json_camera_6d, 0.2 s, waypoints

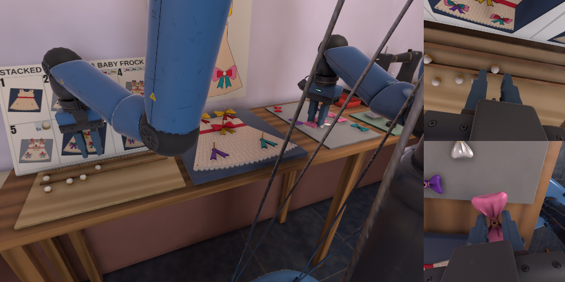R 347 -69 760, 2 86 51, 59 40 -70, 24. L -323 26 615, 1 86 50, 93 -19 30, 24. Base. Camera 389, -1 -87 -50
{"right": {"position": [0.347, -0.069, 0.760], "rotation": [0.806, -0.312, 0.504, 0.592, 0.399, -0.700], "gripper": 0.024}, "left": {"position": [-0.323, 0.026, 0.615], "rotation": [-0.357, -0.465, 0.810, 0.934, -0.189, 0.303], "gripper": 0.024}, "base": [0.000, 0.000, 0.000]}

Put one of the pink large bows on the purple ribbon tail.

{"right": {"position": [0.295, -0.062, 0.747], "rotation": [0.835, -0.280, 0.473, 0.550, 0.416, -0.725], "gripper": 0.000}, "left": {"position": [-0.323, 0.026, 0.615], "rotation": [-0.357, -0.465, 0.810, 0.934, -0.189, 0.303], "gripper": 0.024}, "base": [0.000, 0.000, 0.000]}
